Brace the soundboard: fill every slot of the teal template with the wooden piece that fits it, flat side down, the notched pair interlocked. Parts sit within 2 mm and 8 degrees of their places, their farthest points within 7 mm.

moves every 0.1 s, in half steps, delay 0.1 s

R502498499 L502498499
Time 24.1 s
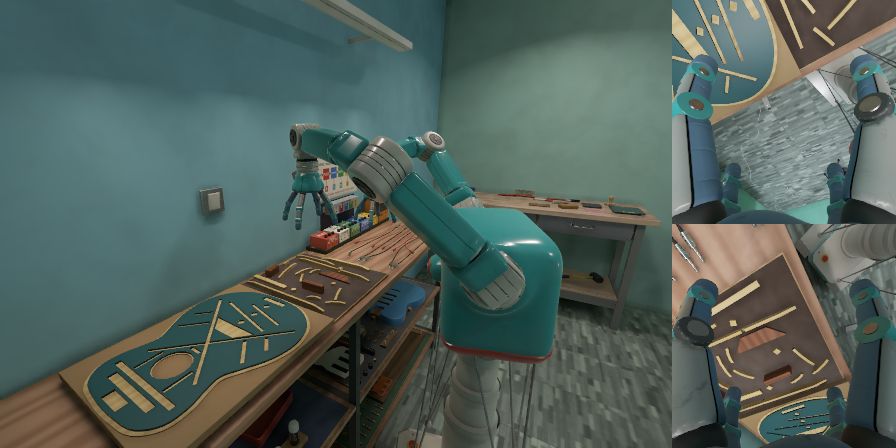C516 R531578527500600499469499405126t500427623i572500623m500572623r428500623e590515568 L477556453500600501530500595126t500573623i573500623m500427623r427500623e516518394

R502494499 L502494499
R502484499e497496508 L502484499e489500496
R502472499e494490511 L504472500e484494494
R502462499e494480511 L502462499e486482493
R502454499e495472509 L502454499e488476498
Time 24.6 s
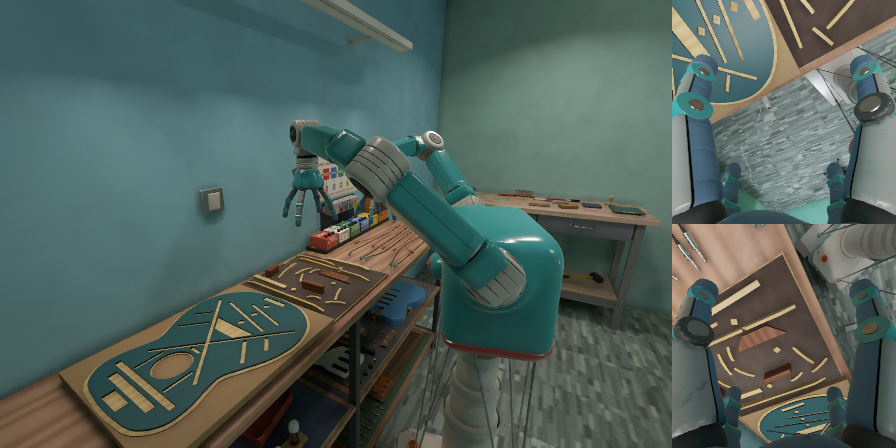C516 R531575527500600499469499405126t500427623i572500623m500572623r428500623e589514569 L477553453500600501530500595126t500573623i573500623m500427623r427500623e515517394

R502446499e497468508 L502444499e492472501
R502446499e499468507 L502444499e493470503
R502452499e498466505 L502452499e494468501
R502456499e498466505 L502456499e496468500
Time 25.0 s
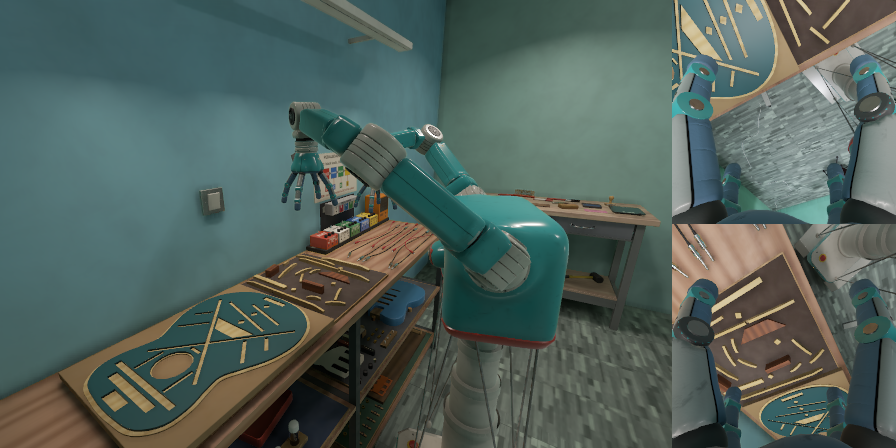C516 R531564527500600499469499405126t500427623i572500623m500572623r428500623e588507571 L477543453500600501530499595126t500573623i573500623m500427623r427500623e513511394

R502456499e498466505 L502456499e496468500
R502456499e498466505 L503456501e496466500
R502456499e498466505 L502456499e496466500
R502456499e498466505 L502454499e496466500
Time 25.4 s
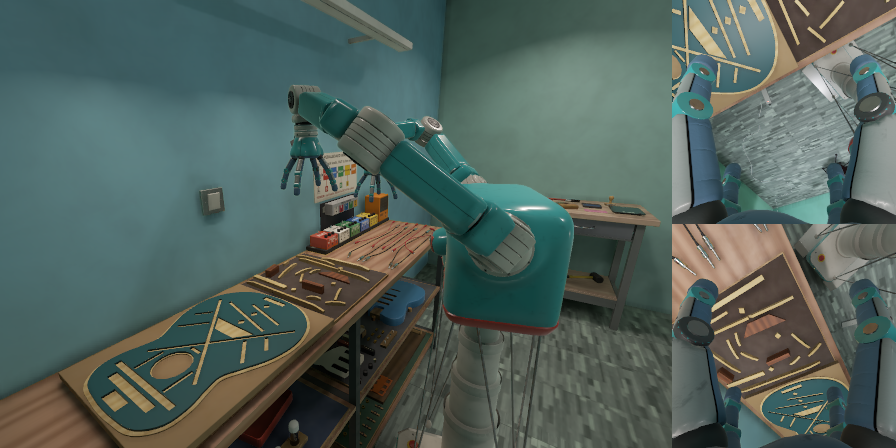C516 R531555527501600499469499405126t500427623i572500623m500572623r428500623e588500572 L477533453500600501530499595126t500573623i573500623m500427623r427500623e512504394

R502456499e498466505 L502456499e496466500
R502456499e497466503 L500458500e496466500
R502456499e497468503 L502456499e496466500
R502458499e495468504 L502456499e496466500
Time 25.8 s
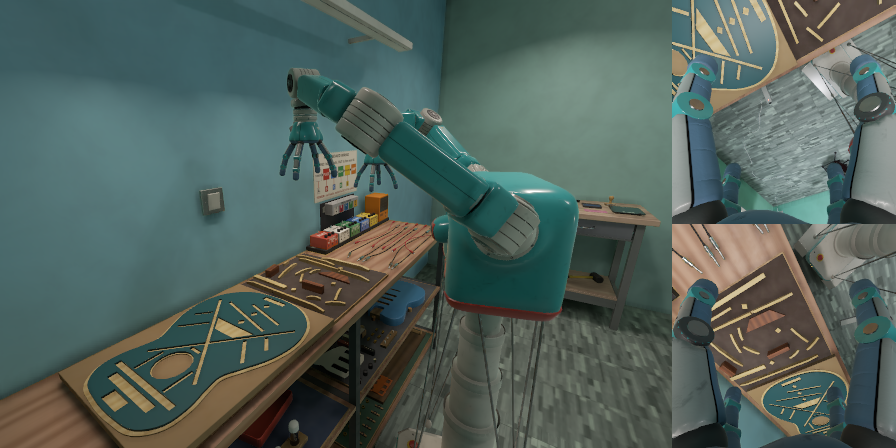C516 R531546527501600499469499405126t500427623i572500623m500572623r428500623e587492573 L477524453500600501530499595126t500573623i573500623m500427623r427500623e511496394

R502458499e496468506 L502456499e496466500
R502456499e496468506 L503456501e496468500
R500454500e494470507 L503456501e494468501
R502462499e492474508 L502464499e492472497
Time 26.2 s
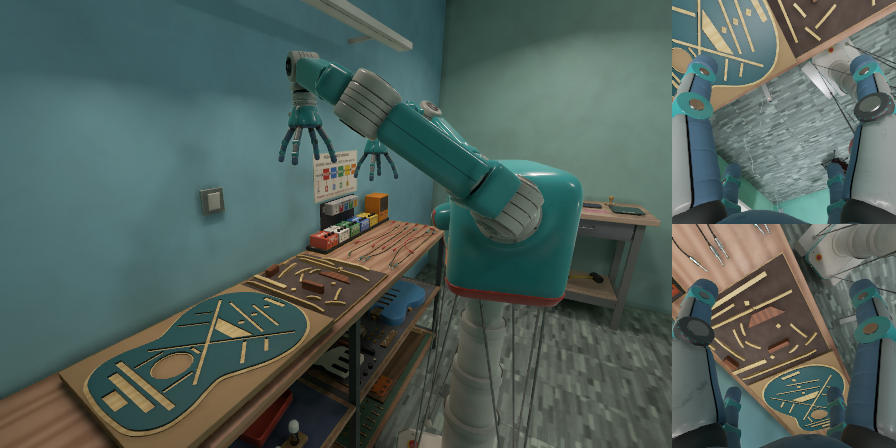C516 R531537527501600499469499405126t500427623i572500623m500572623r428500623e586485574 L477515453500600501530499595126t500573623i573500623m500427623r427500623e510489395

R502474499e493480509 L502474499e491478495
R502486499e493494509 L501486497e492492497
Re496506506 Le495502498
hold
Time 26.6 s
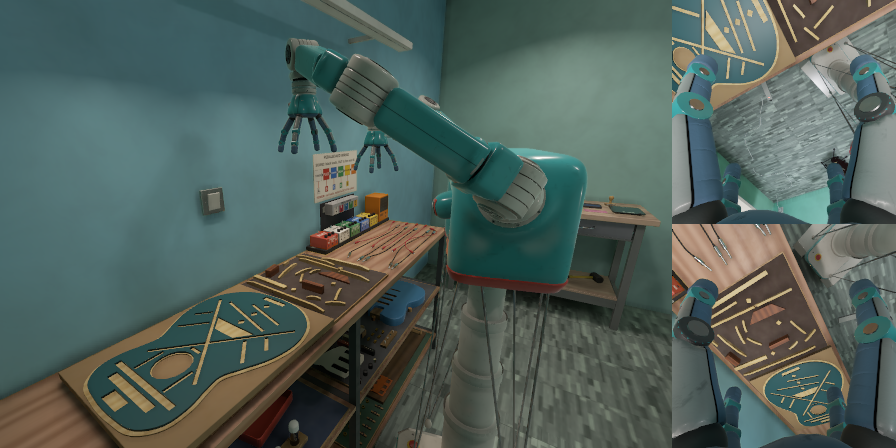C516 R531531527500600499469499405126t500427623i572500623m500572623r428500623e584481576 L477510453500600501530500595126t500573623i573500623m500427623r427500623e508484394

hold
hold
hold
E506510
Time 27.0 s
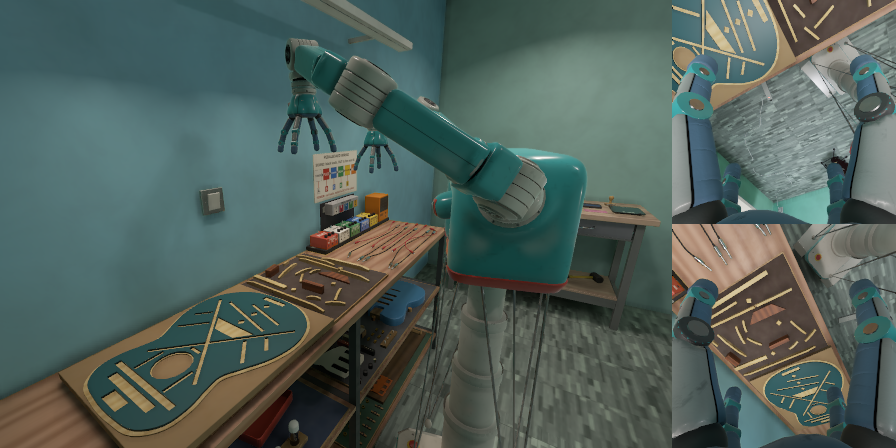C516 R531531527501600499469499405126t500427623i572500623m500572623r428500623e584482576 L477510453500600501530500595126t500573623i573500623m500427623r427500623e508485394

E519535
E536568
E550594
E556604
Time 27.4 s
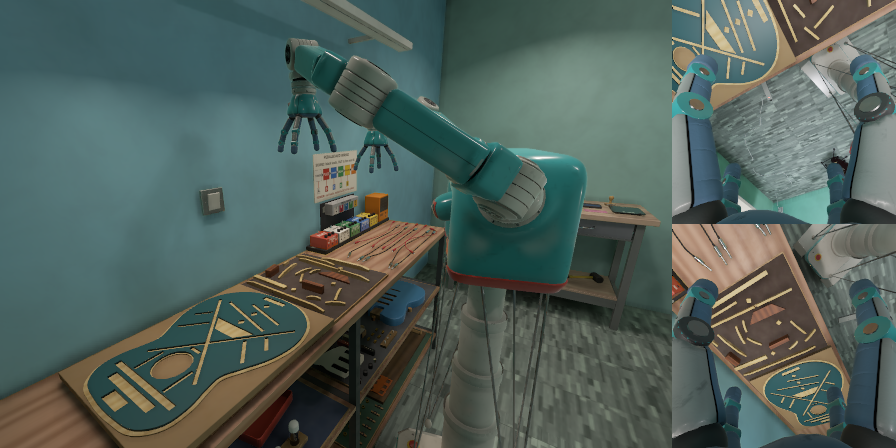C516 R531531527501600499469499405126t500427623i572500623m500572623r428500623e584481576 L477510453500600500530500595126t500573623i573500623m500427623r427500623e508485394

E550592
E534563
L502496500
hold
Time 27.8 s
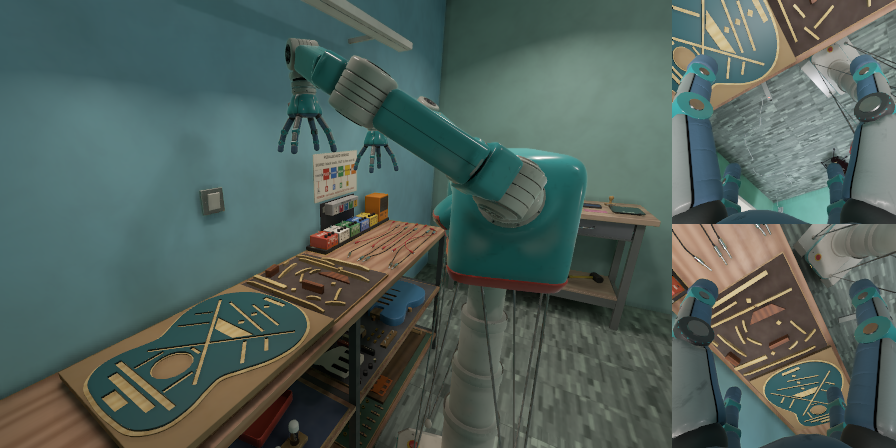C516 R531531527501600499469499405126t500427623i572500623m500572623r428500623e584481576 L477510453500600501530500595126t500573623i573500623m500427623r427500623e508485394

hold
hold
hold
hold
L502500500t500497500i497500500m500503500r503500500
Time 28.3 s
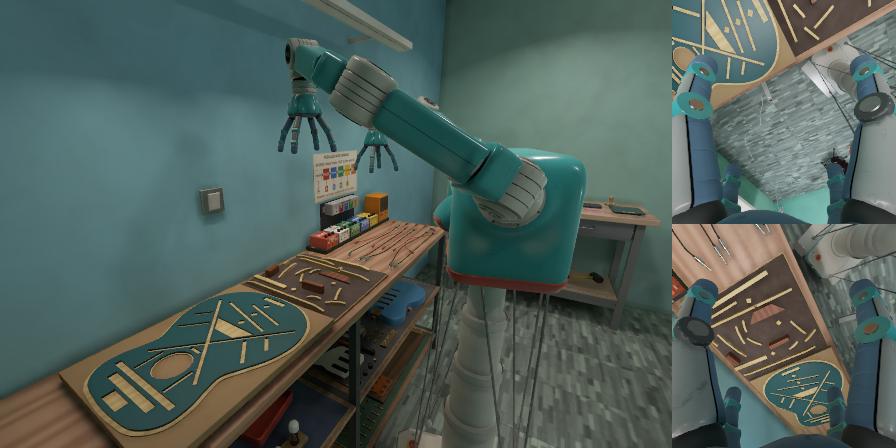C516 R531531527501600499469499405126t500427623i572500623m500572623r428500623e584481576 L477510453500600500530500595126t500573623i573500623m500427623r427500623e508485394

L502504500t500489500i489500500m500511500r511500500
Lt500488500i488500500m500512500r512500500
Lt500490500i489500500m500511500r511500500
Lt500493500i489500500m500511500r511500500
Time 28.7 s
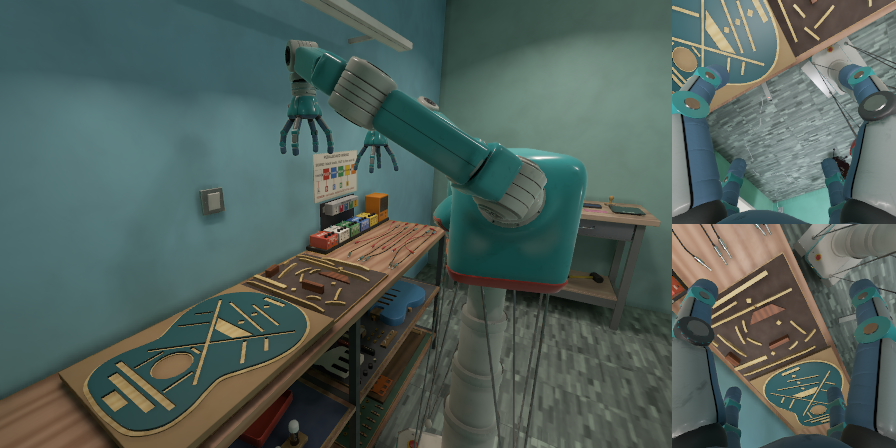C516 R531531527501600499469499405126t500427623i572500623m500572623r428500623e584481576 L476511453500600500530500595111t500562623i562500624m500438624r438500624e508485394

Lt500494500i489500500m500511500r511500500e504494498
L502498500t500495500i489500500m500511500r511500500
Lt500495500i489500500m500511500r511500500
Lt500493500i489500500m500511500r511500500
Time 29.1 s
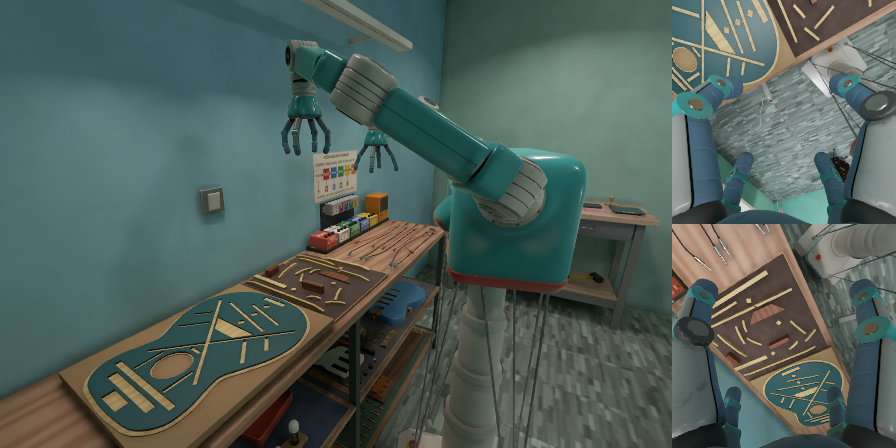C516 R531531527501600499469499405126t500427623i572500623m500572623r428500623e584481576 L477511453500600501530499595092t500555624i550500623m500450623r450500623e508484394

Lt500492500i489500500m500511500r511500500
Lt500491500i488500500m500512500r512500500
Lt500491500i488500500m500512500r512500500
Lt500491500i488500500m500512500r512500500
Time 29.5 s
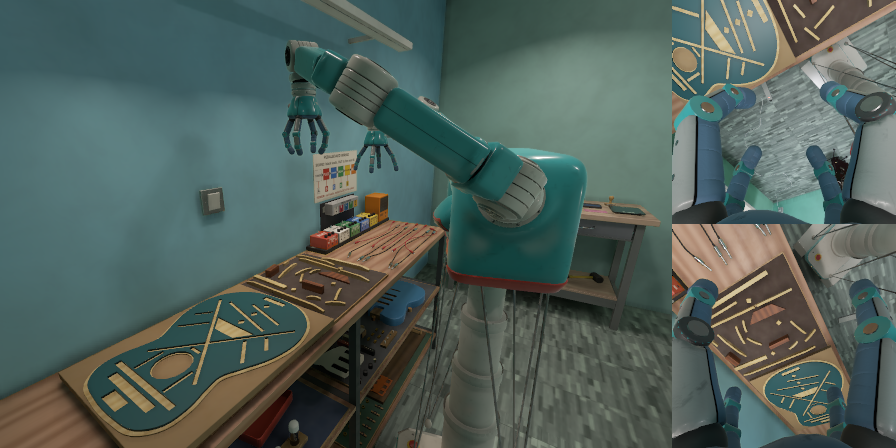C516 R531531527501600499469499405126t500427623i572500623m500572623r428500623e584481576 L476511453500600501530500595070t500546624i538500624m500462624r462500624e508484394

Lt500488500i487500500m500513500r513500500 B500500499
Lt500488500i487500500m500513500r513500500 B500500495
Lt500487499i494500499m500506499r506500499 B499500489
Lt500487499i494500499m500506499r506500499 B499500482
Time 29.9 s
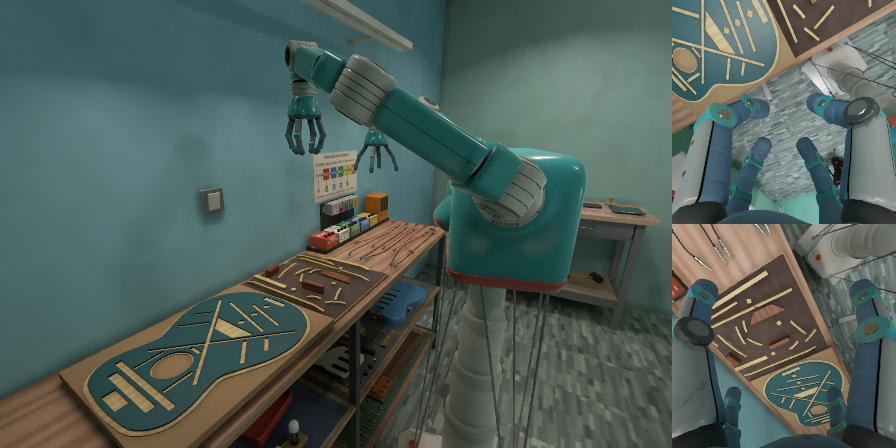C516 R531531527501600499469499405126t500427623i572500623m500572623r428500623e584481576 L476511454500600500531500595043t500532624i524500624m500476624r476500624e508484394

Lt500496499i494500498m500506498r506500498 B499499476
Lt500489495i480500491m500520491r520500491 B498499471
R502498502 Lt500496500i499500500m500501500r501500500 B498498466
L502498502t500489496i488500494m500512494r512500494 B498496461
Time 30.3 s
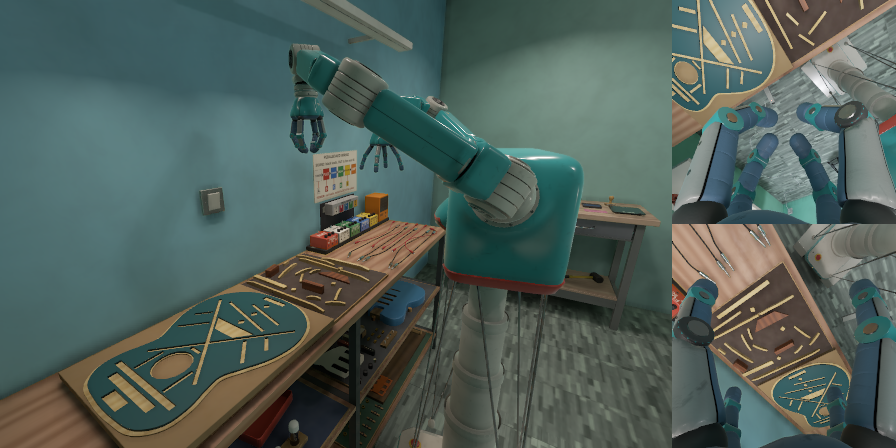C516 R537531531501600499462499408126t500427623i572500623m500572623r428500623e592481576 L477511462500600501538499593020t500521621i512500620m500488620r488500620e505484399

Lt500504502i509500504m500491504r491500504 B497495455
Lt500499500i499500500m500501500r501500500 B497494451
Lt500503503i509500504m500491504r491500504 B497492445
B497491441
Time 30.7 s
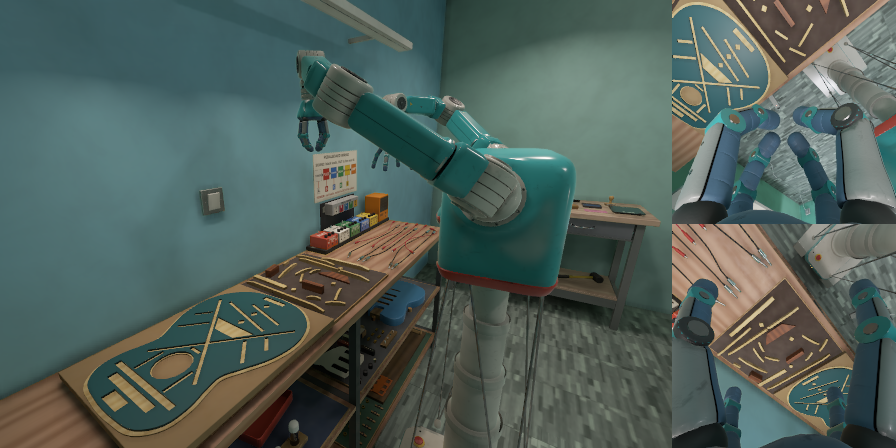C516 R549531538500600499450499414126t500427623i572500623m500572623r428500623e609481575 L481511477500600501550499587020t500519621i514500621m500486621r486500621e500484411

R501498502 L501498502 B496489436
Lm500497501 B495487432
B495485428
B495482422
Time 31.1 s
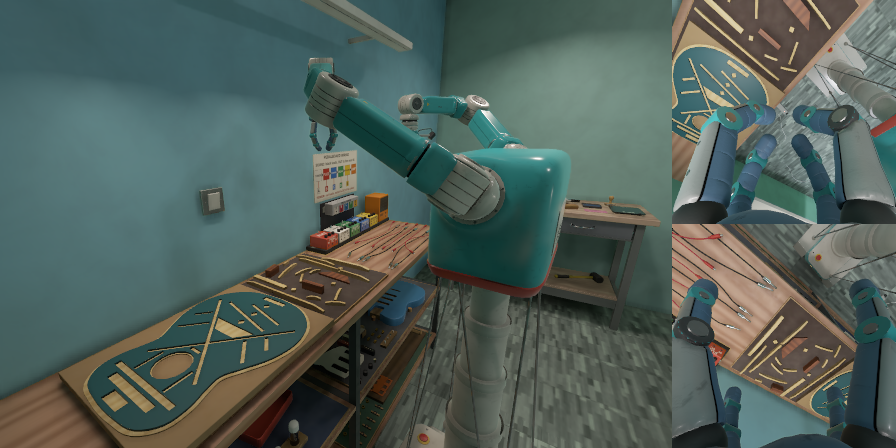C516 R565531544500600499435499424126t500427623i572500623m500572623r428500623e630481570 L487511497500600500564500577025t500519623i519500623m500481623r481500623e494484428

L501498502 B495480418
R503498501 B496478414
B496476410
B497473410
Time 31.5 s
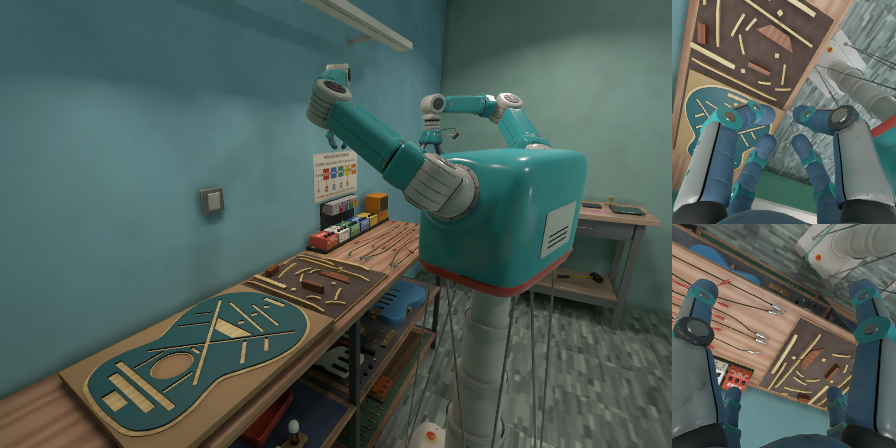C516 R588531548500600499420499440126t500427623i572500623m500572623r428500623e656482559 L501511519500600500580500560026t500519623i519500623m500481623r481500623e492484450

B498471404
L501498501 B500469402
B501466411
B501463418
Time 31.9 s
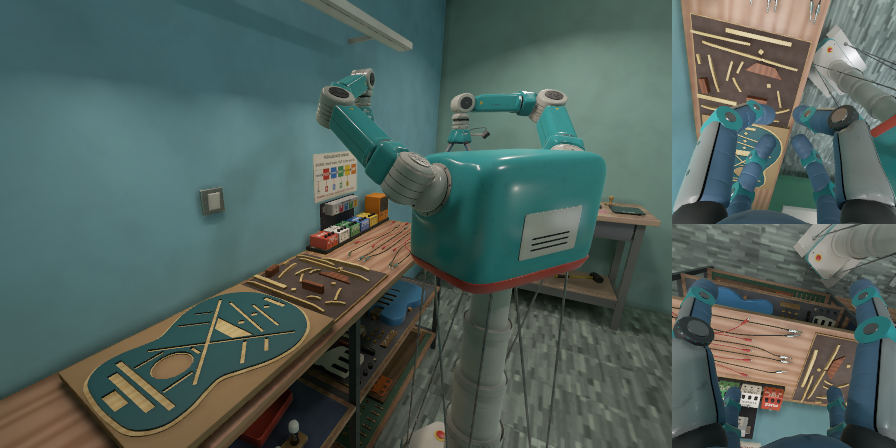C516 R614531546500600499407499464126t500427623i572500623m500572623r428500623e682481539 L523511543500600500593500536026t500519623i519500623m500481623r481500623e496484477

B500460425
B500457431
B499455422
B499453420
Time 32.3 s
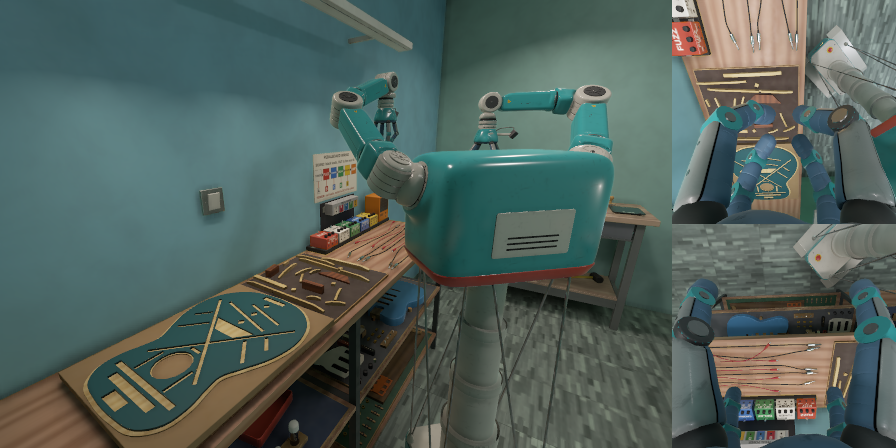C516 R636531540500600499401500489126t500427623i572500623m500572623r428500623e701482516 L547511559501600500599499512026t500519623i519500623m500481623r481500623e505484502

B499450431
B498447435
B498444442
B498441444
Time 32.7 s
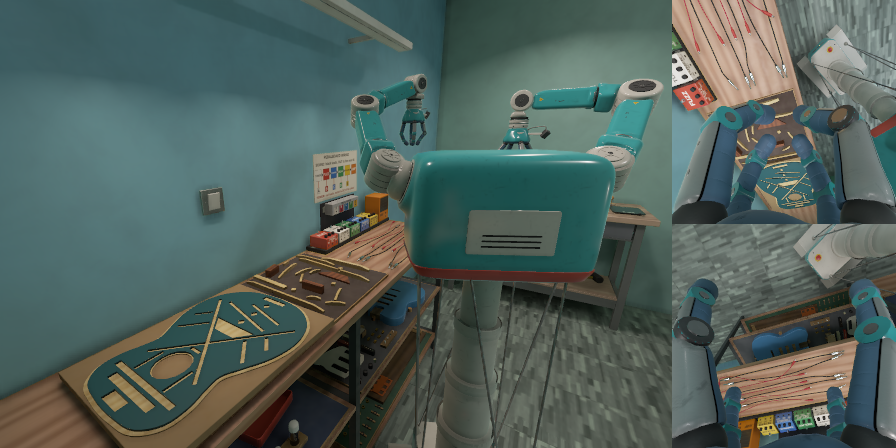C516 R657531529499600499401499513126t500427623i572500623m500572623r428500623e714482489 L575511570500600500599500487026t500519623i519500623m500481623r481500623e520484526

R504498502 B498439446
B498437455
B497434460
L496498498 B497432466
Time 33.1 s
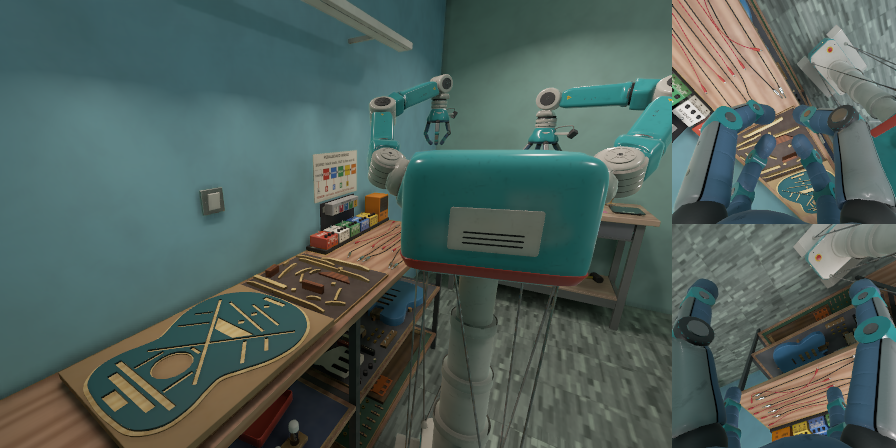C516 R672531517499600499406499534126t500427623i572500623m500572623r428500623e719482465 L601511574500600500594500466026t500519623i519500623m500481623r481500623e538484543

B496430468
B496428472
B496426474
B496425475
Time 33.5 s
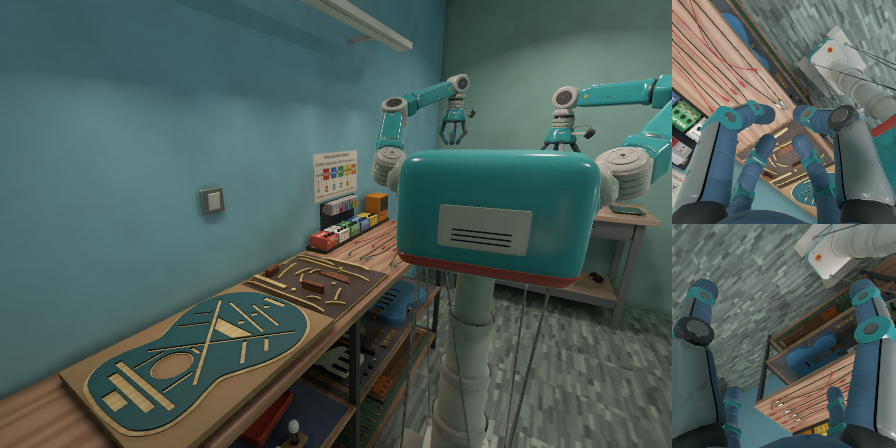C516 R680531508499600499412499547126t500427623i572500623m500572623r428500623e719482450 L617511574501600500589499454026t500519623i519500623m500481623r481500623e551484552

B496422489
B496421496
L494496500 B495421495
B495420493
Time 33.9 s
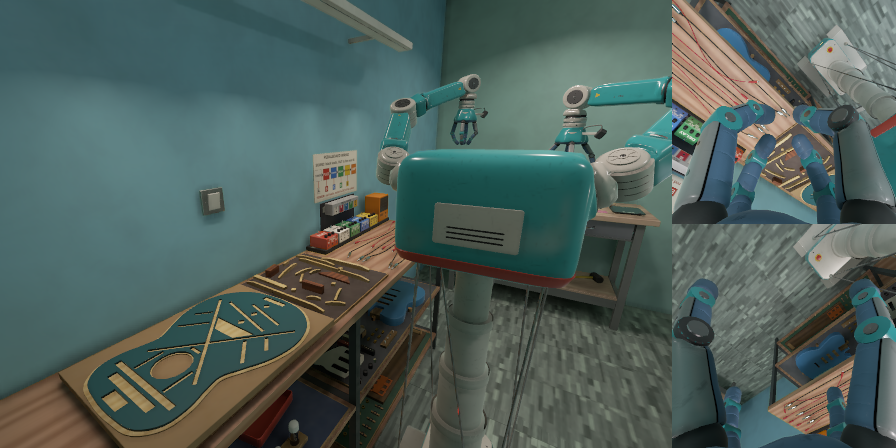C516 R684531504499600499415499553126t500427623i572500623m500572623r428500623e719482441 L626511575500600500585500448026t500519623i519500623m500481623r481500623e560484557

B494420491
B493421488
R498498501 B487422493
B478422505
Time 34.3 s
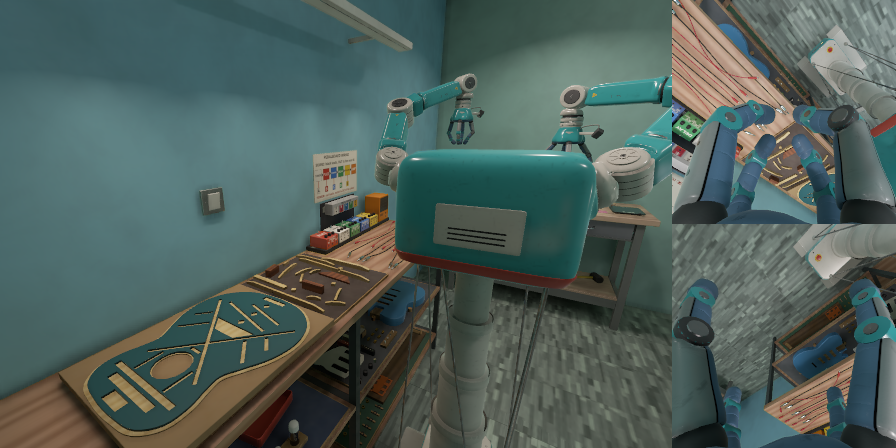C516 R682531506499600499413499550126t500427623i572500623m500572623r428500623e719482443 L621511574500600500587500451026t500519623i519500623m500481623r481500623e557484555

L493494492 B468423519
B459425529
L494496493 B452428536
R500500502 B447430544
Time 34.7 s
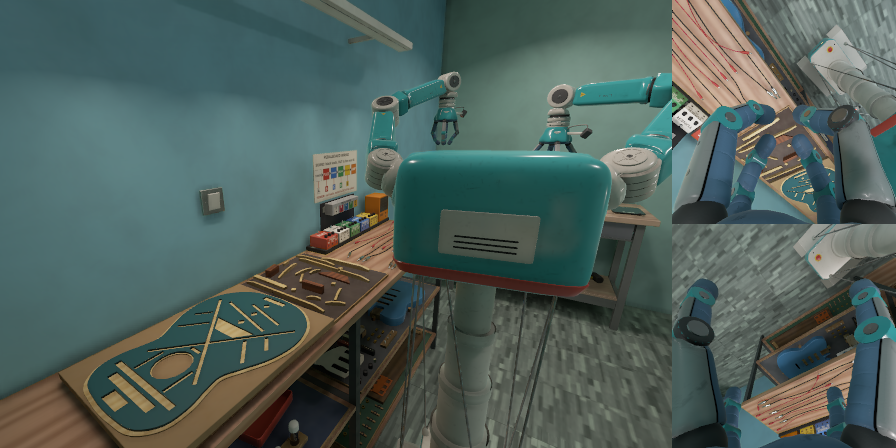C516 R668531503499600499407499538126t500427623i572500623m500572623r428500623e714481446 L599510562501600500593499463026t500519623i519500623m500481623r481500623e540484539

B447433546
R498496498 B449437542
B454441535
B462444524
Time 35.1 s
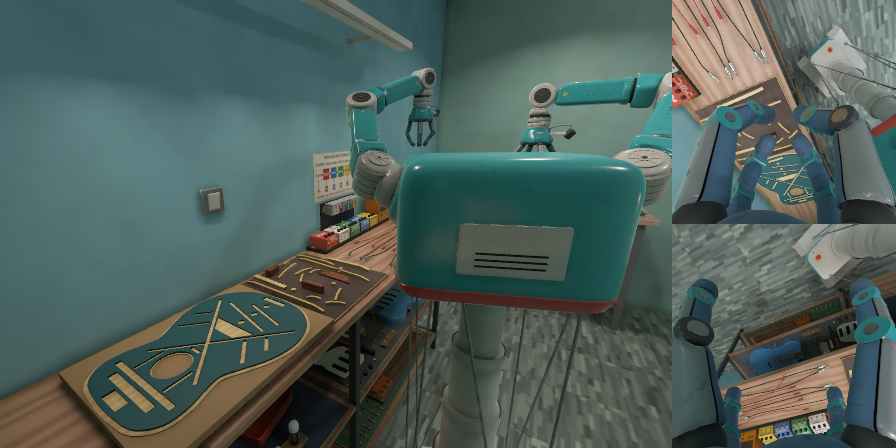C516 R649531495499600499402499519126t500427623i572500623m500572623r428500623e705481449 L570511540501600500598499481026t500519623i519500623m500481623r481500623e517484506

R502500504 B471446513
L502500506500500500500 B482447498
hold
R504500504
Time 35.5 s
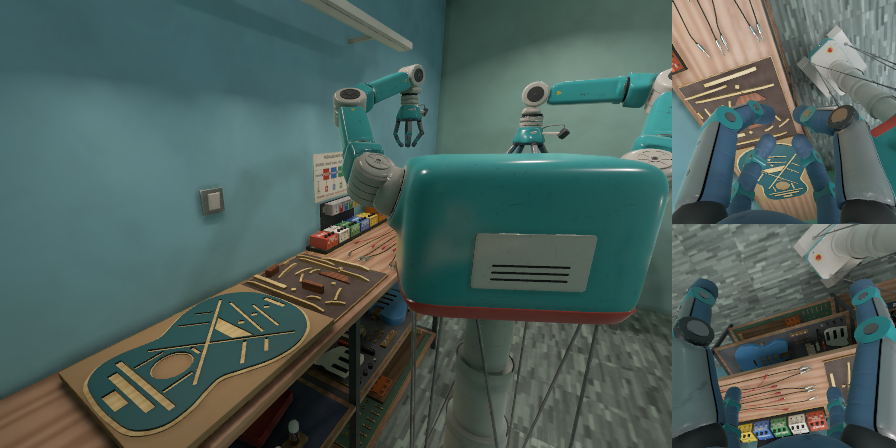C516 R642531490500600499401500512126t500427623i572500623m500572623r428500623e700481449 L559510529501600501599499489026t500519623i519500623m500481623r481500623e507484487

hold
hold
hold
hold
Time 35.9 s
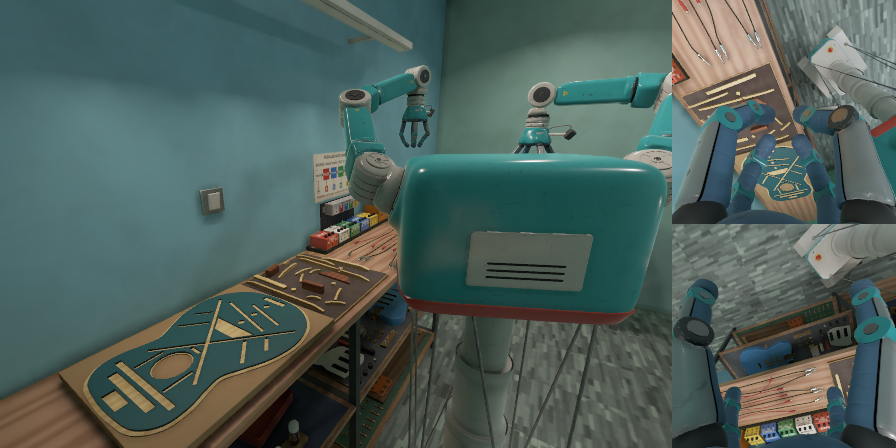C516 R645531489499600499401499516126t500427623i572500623m500572623r428500623e702481444 L564511531501600500599499485026t500519623i519500623m500481623r481500623e510484490

hold
hold
hold
B500500500
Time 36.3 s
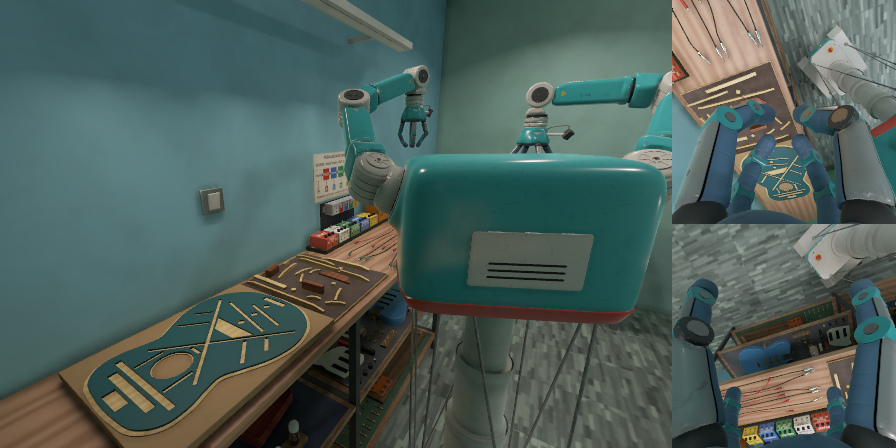C516 R644531490499600499401499515126t500427623i572500623m500572623r428500623e701481445 L563511531501600500599499486026t500519623i519500623m500481623r481500623e509484489

E512497
R502500502 E539492
R506500501500502500500 L507502507 E572485
L507494495500502500500 E597479
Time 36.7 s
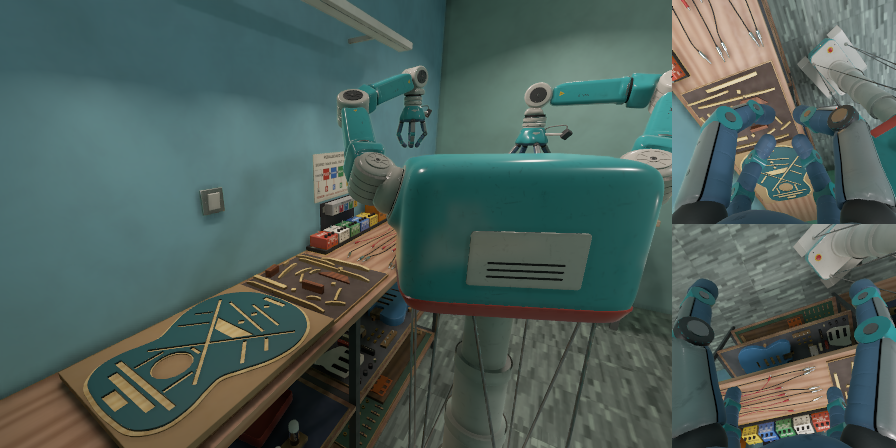C516 R644531491499600499401499515126t500427623i572500623m500572623r428500623e701481446 L563511532501600500599499486026t500519623i519500623m500481623r481500623e509484490

R498494489 L498494489 E605478
R494496498500498500500 L493496496500498500500 E591481
R495498506 L493500501500498500500 E561487
hold
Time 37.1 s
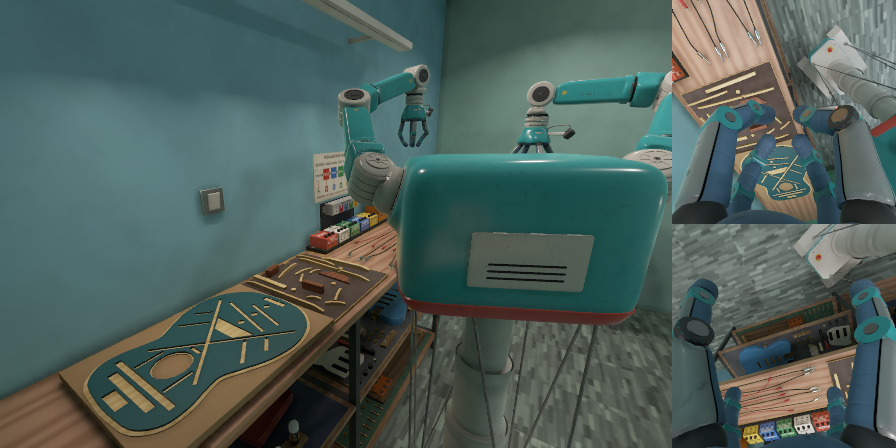C516 R644531489499600499401499515126t500427623i572500623m500572623r428500623e701481445 L563511531501600500599499486026t500519623i519500623m500481623r481500623e510484490

hold
L502496494
hold
R501498498
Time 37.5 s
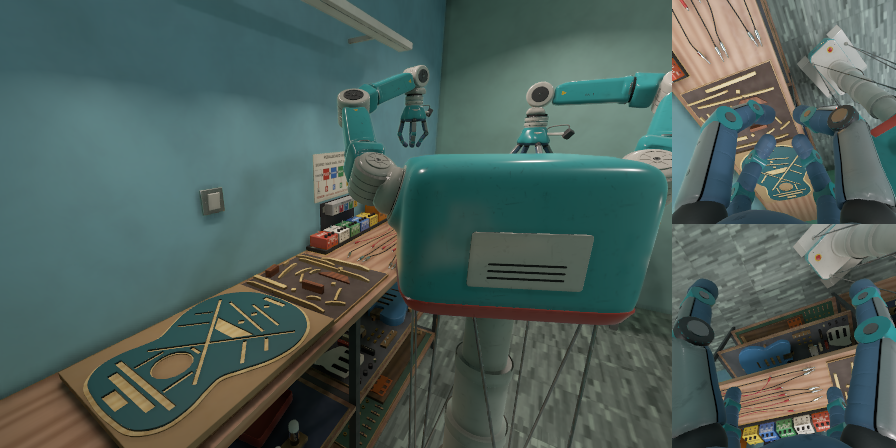C516 R644531489499600499401499515126t500427623i572500623m500572623r428500623e701482445 L563511530501600500599499486026t500519623i519500623m500481623r481500623e509484490

hold
L498496499
R498490496e504500505 L500488497e500498503
R500476497e506494509 L500474497e500490507
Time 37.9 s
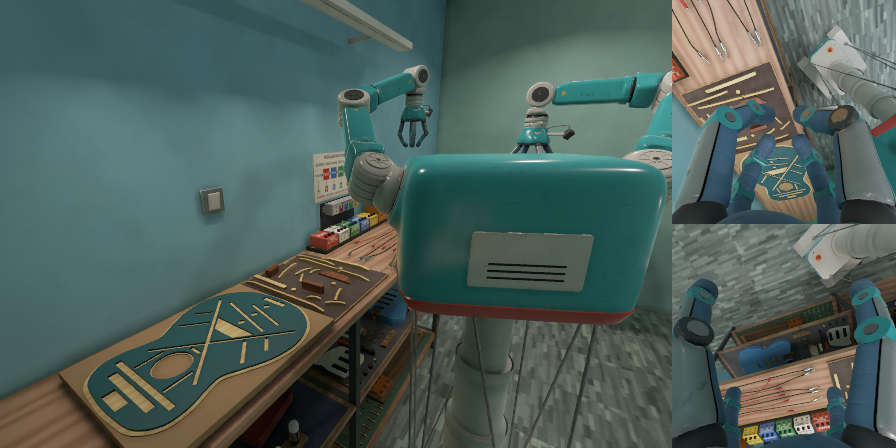C516 R644531489499600499401499515126t500427623i572500623m500572623r428500623e701482445 L563511531501600500599500486026t500519623i519500623m500481623r481500623e509484490

R500460500e506484512 L500460497e500478507
R500450500e504476511 L500450497e504468505
R500446497e503474510 L500446497e505466504
R501452496e504474508 L500452497e504466505
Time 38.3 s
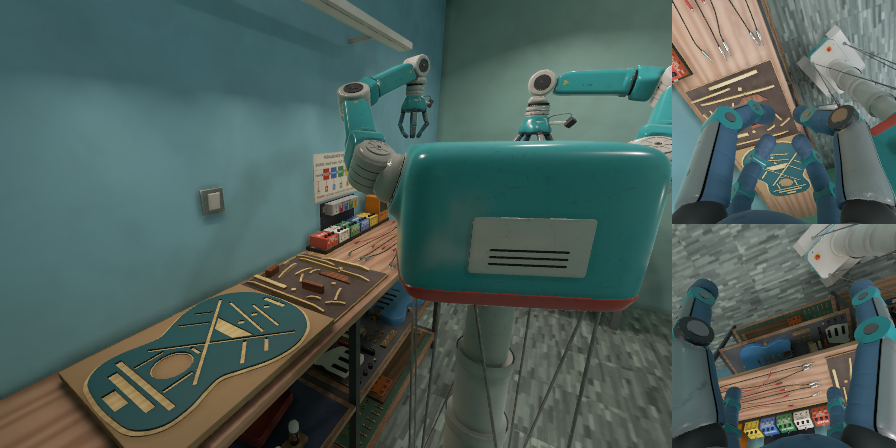C516 R644522490499600499401499515126t500427623i572500623m500572623r428500623e702478447 L563502531501600500599499486026t500519623i519500623m500481623r481500623e510480491

R500456497e502470507 L500456497e502466504
R498460499e502470507 L501458498e500466503
R498456499e502472507 L500456500e502466504
R500460497e504476508 L498460499e499468504
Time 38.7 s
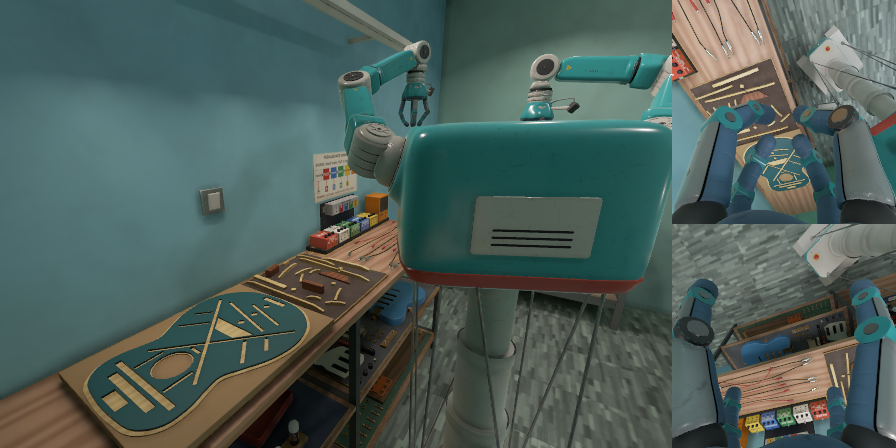C516 R644513490499600499401499515126t500427623i572500623m500572623r428500623e703472449 L563492531501600500599499486026t500519623i519500623m500481623r481500623e511472492

R500468497e506478509 L500468497e494474508
R500484497e506492509 Le492486507
hold
hold
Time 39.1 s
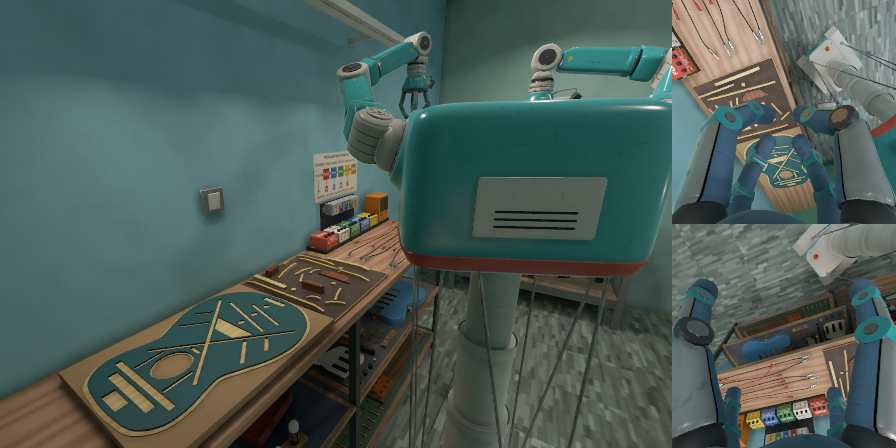C516 R644508489499600499401499515126t500427623i572500623m500572623r428500623e704468451 L563488531501600500599499486026t500519623i519500623m500481623r481500623e510466493

L500494497
hold
hold
L500498497
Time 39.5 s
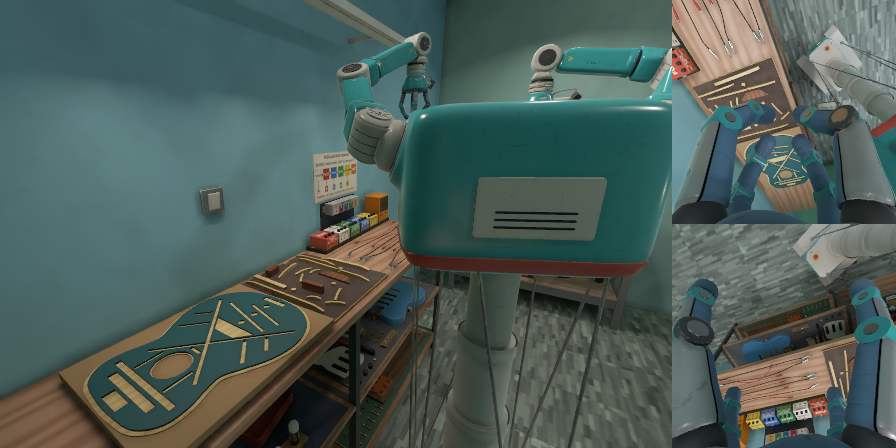C516 R644508489499600499401499515126t500427623i572500623m500572623r428500623e704468451 L563487531501600500599500486026t500519623i519500623m500481623r481500623e510466493

L498504499500498500500
L496514502500494500500
L495524506497492500500e494524511
L494534508497490500500e494534515
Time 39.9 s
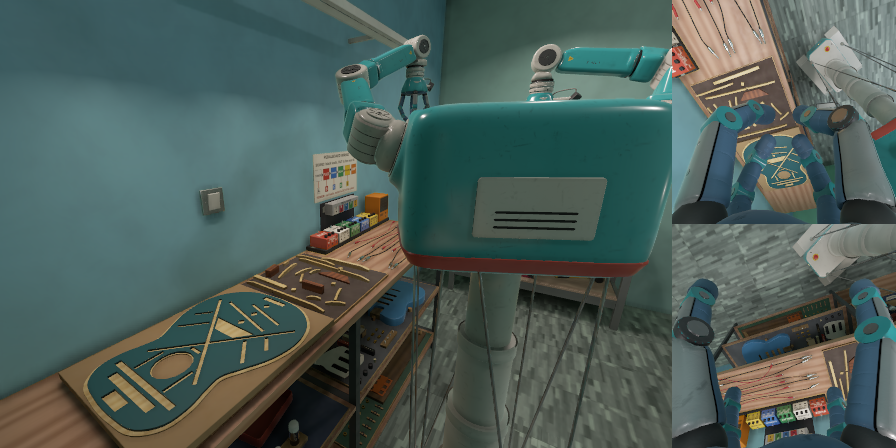C516 R644508489499600499401499515126t500427623i572500623m500572623r428500623e704468451 L563490531500600500599500488026t500519623i519500623m500481623r481500623e509467493

L493544510497488500500e489536514
L490550510496486499500e486540515
L488558509494484501500e485548516
L487568508494480501500e484554518
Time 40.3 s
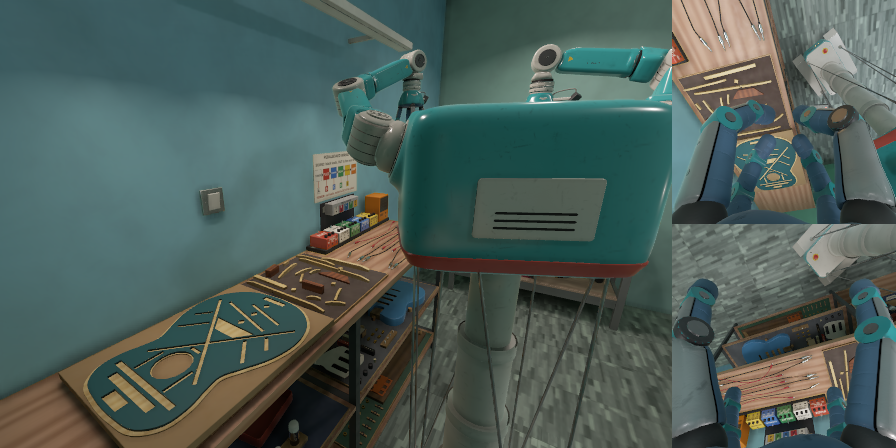C516 R644508489499600499401499515126t500427623i572500623m500572623r428500623e704468451 L561501534501600496600499498026t500519623i519500623m500481623r481500623e507475496

L484576508494478501500e478562516
L482582507494476501500e473570512
L479586504494474498500e470574510
L476592499494472498500e470580507
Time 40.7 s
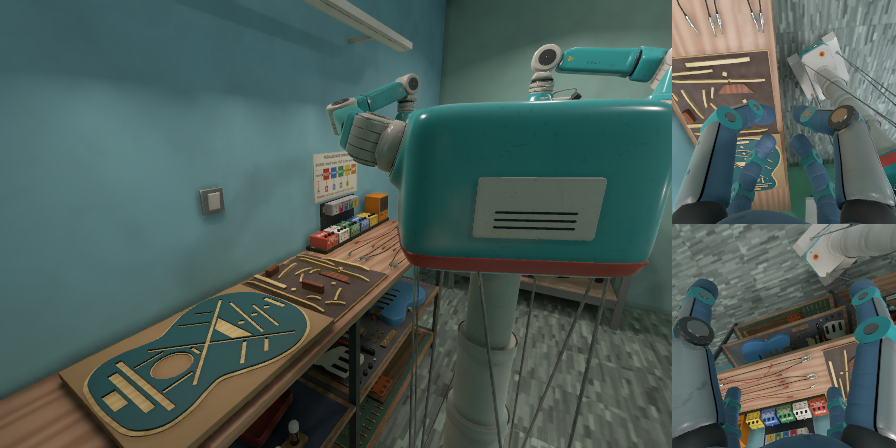C516 R644508489499600499401499515126t500427623i572500623m500572623r428500623e704468451 L558518536501600492599500515026t500519623i519500623m500481623r481500623e503488500

L474594495493470500500e467584500
Re501500498 L472598491494466501500e465588494
L470600487496464499500e460588487
L466602482494462498500e462594481
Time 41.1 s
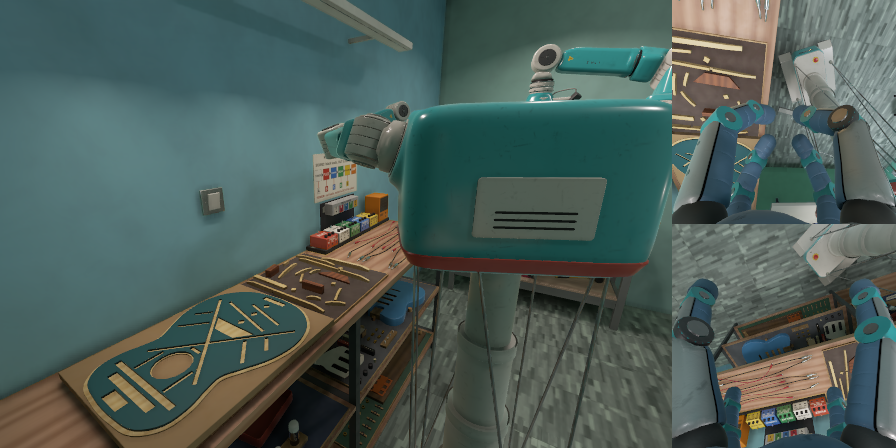C516 R644508489499600499401499515126t500427623i572500623m500572623r428500623e704468451 L552540535504599488592501538026t500519623i519500623m500481623r481500623e496507500

L462602477494460498500e460596473
L462600471494458501500e461592466
L461596466496458502500e457586458
L459592462497456500500e456584449
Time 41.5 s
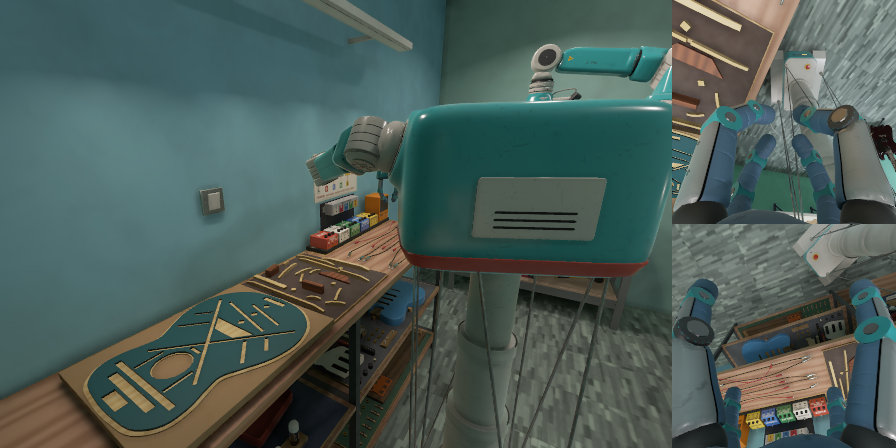C516 R644508489499600499401499515126t500427623i572500623m500572623r428500623e704468451 L544563530508599485576503564026t500519623i519500623m500481623r481500623e487527494

L452590457497452500500e456584439
L450584453496452502500e456578432
L450578450496452502500e458570429
L450572447498452503500e460562423
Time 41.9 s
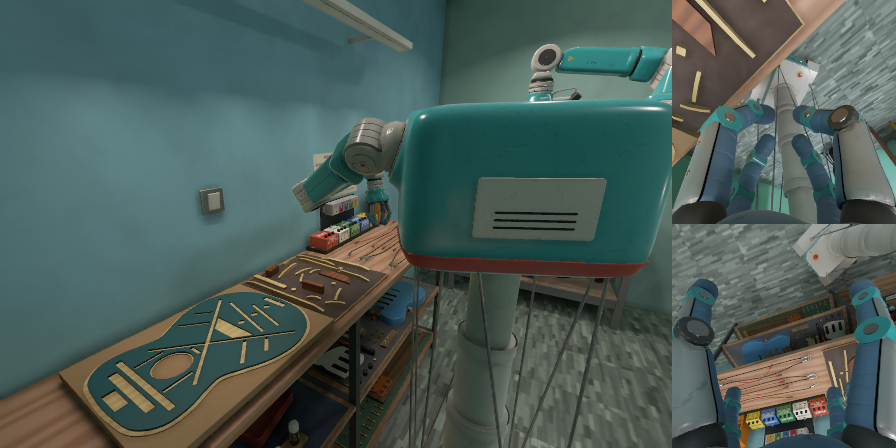C516 R644508489499600499401499515126t500427623i572500623m500572623r428500623e704468451 L534583521513598486549506587026t500519623i519500623m500481623r481500623e477545481

L448568446498452503500e461556418
L448560443498452506500e465548416
L447554440498452506500e466542415
L446546442500452507500e467534413
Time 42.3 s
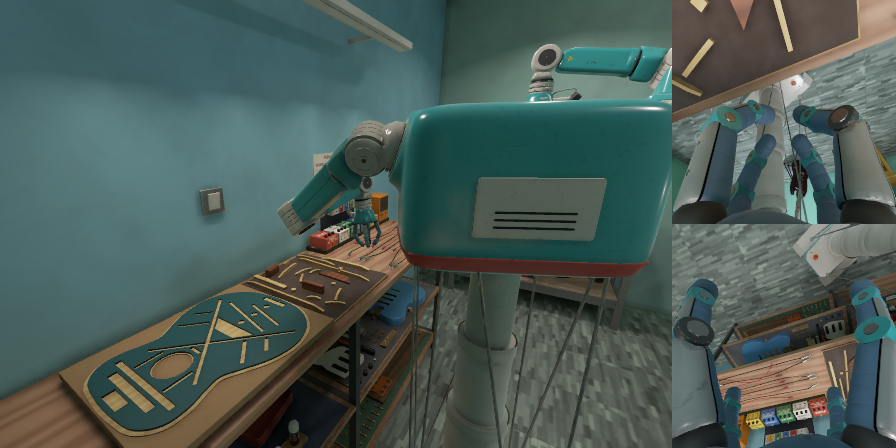C516 R644508489499600499401499515126t500427623i572500623m500572623r428500623e704468451 L522597509514599490514508599026t500519623i519500623m500481623r481500623e468557464

L446540442500454507500e471526416
L449534442500458507500e474518418
L452530444501460508500e477514420
L454522448501462508500e481508426
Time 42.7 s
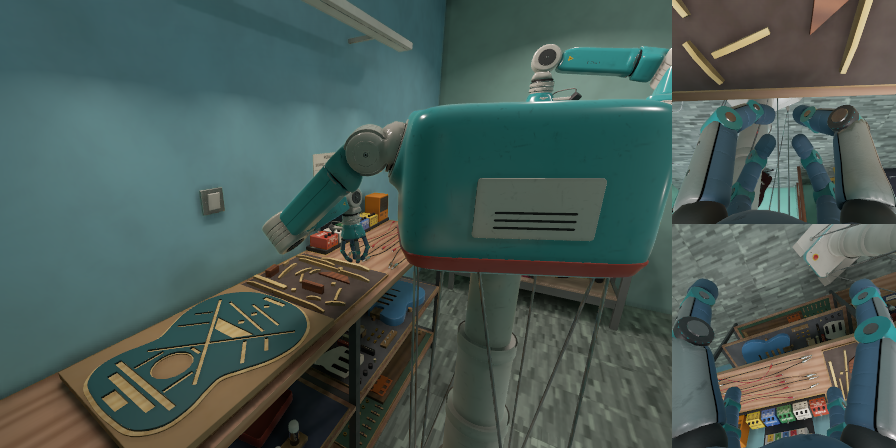C516 R644508489499600499401499515126t500427623i572500623m500572623r428500623e704468451 L511606497511599494480508598026t500519623i519500623m500481623r481500623e462563445

L456518449501464508500e483504430
L459514452501468508500e485500436
L464510455501472508500e488498443
L467506460501476508500
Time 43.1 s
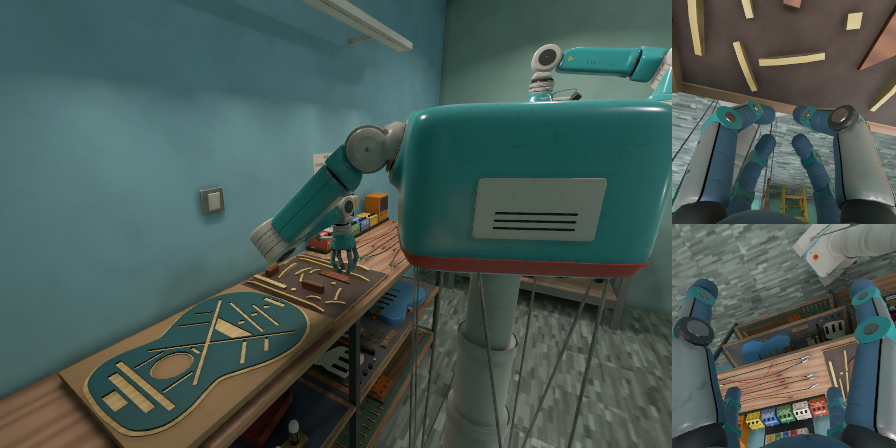C516 R644508489499600499401499515126t500427623i572500623m500572623r428500623e704468451 L501610486506600497455505589026t500519623i519500623m500481623r481500623e458564429

L471504466502478507500
L476500472502482507500
L481500476501486506500
L484500481500488503500
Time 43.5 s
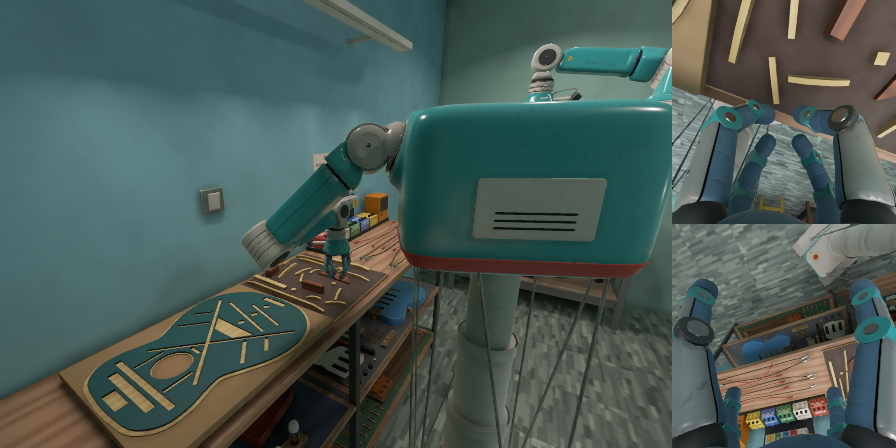C516 R644508489499600499401499515126t500427623i572500623m500572623r428500623e704468451 L495611479501600500442501581026t500519623i519500623m500481623r481500623e455563419

L490498487502492501500
L495498494
hold
L498498499499500502500
